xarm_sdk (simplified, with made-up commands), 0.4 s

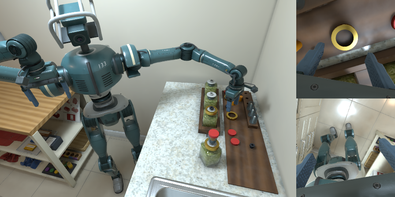R 321 -147 396, 0 0 -100, 0 -100 0, 110. L 350 686 88, 5 2 -100, 42 -91 1, 72. Base. Camera 937 93 761, -77 16 -61, 29 95 -11
right.set_servo_cartesian([320.7, -146.7, 395.7, -180.0, 0.0, 0.0])
right.set_gripper_position(850)
left.set_servo_cartesian([350.1, 686.2, 87.8, 179.7, -2.9, 25.1])
left.set_gripper_position(555)
base.move(0.0, 0.0, 0.0)

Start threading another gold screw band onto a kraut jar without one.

right.set_servo_cartesian([320.6, -146.9, 395.6, -180.0, 0.0, 0.0])
left.set_servo_cartesian([355.5, 693.7, 73.9, 179.9, 0.1, 26.6])
base.move(0.1, -0.1, 0.0)
